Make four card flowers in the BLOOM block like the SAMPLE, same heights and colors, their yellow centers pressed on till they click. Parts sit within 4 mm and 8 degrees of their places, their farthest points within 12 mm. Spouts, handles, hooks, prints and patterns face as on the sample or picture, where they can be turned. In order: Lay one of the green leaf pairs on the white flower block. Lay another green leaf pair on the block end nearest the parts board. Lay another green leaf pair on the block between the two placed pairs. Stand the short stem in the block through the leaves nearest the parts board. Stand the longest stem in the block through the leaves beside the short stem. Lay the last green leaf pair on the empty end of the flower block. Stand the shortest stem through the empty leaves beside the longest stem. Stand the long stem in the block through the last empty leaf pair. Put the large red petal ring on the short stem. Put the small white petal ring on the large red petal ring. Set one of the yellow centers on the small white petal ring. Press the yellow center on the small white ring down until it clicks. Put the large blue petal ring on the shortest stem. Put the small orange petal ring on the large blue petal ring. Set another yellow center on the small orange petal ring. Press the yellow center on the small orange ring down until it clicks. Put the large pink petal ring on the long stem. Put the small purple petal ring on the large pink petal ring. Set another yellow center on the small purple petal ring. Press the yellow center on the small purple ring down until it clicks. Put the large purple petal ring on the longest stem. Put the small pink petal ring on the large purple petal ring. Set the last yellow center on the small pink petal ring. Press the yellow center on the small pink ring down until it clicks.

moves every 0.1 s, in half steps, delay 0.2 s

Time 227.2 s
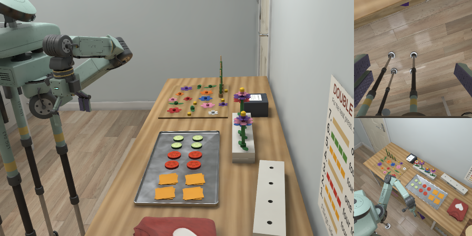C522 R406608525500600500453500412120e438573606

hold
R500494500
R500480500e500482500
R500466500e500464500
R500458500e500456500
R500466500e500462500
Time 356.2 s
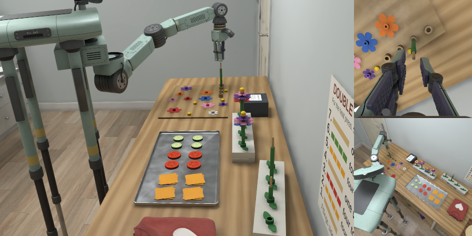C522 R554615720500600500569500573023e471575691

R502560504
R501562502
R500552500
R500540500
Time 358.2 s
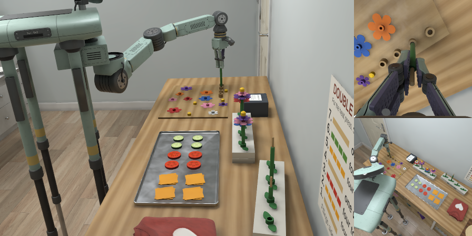C522 R554620720500600500569500573009e470578693

R492394493
R483396486
R475400479
R465410474
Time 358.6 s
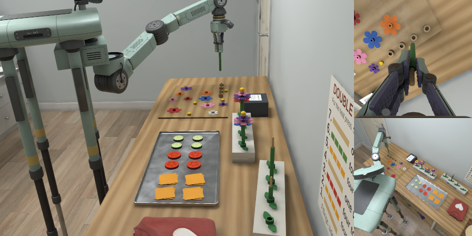C522 R553600719500600500569500573009e474571687

R458418468
R460440472
R470462478
R484482488
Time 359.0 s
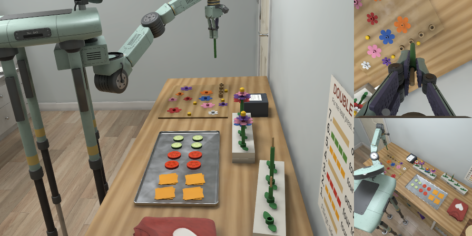C522 R545582713501600500569499572009e471561683

hold
R499500498
hold
hold
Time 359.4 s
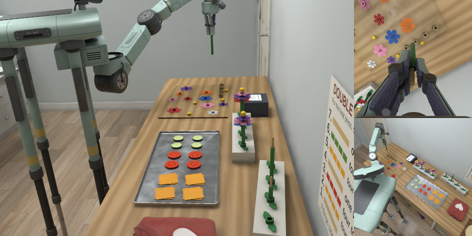C522 R542578711500600500569500573009e466558684

B500499499
B500497493
R500500500 B501492482
B502485469
B502479457
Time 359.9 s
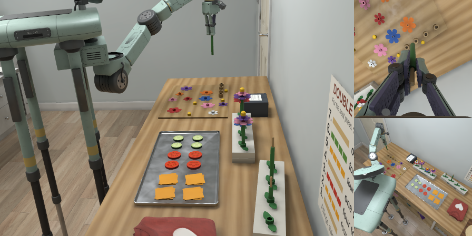C522 R543578710500600500569500572009e467558683

B502474447
B503470438
B503467432
B503465426
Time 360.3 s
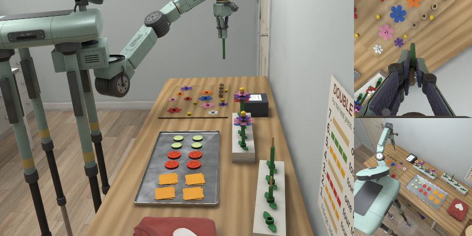C522 R559578675500600500579500561009e482558655

B502465426
B502465427
B502466429
B502469436
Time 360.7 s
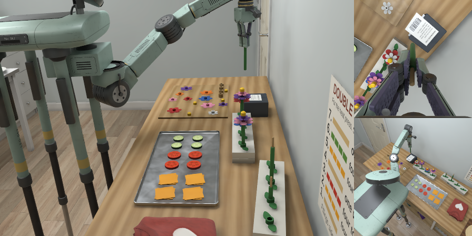C522 R572578625500600500589500545009e491558624

B502473442
B502478452
B502483463
B502489476
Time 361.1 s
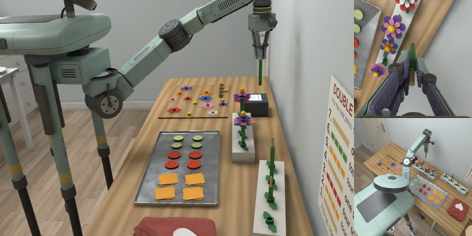C522 R575578572500600501596500527009e496558587

B501494489
B500498497
B500500499
B500499497
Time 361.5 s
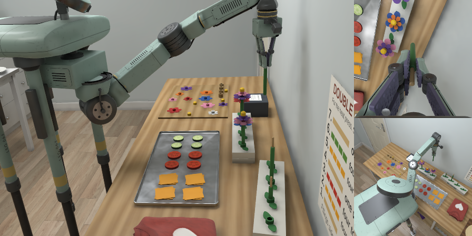C522 R573578550500600501598500519009e496558572

B500497494
B501496492
B501496491
B501495490
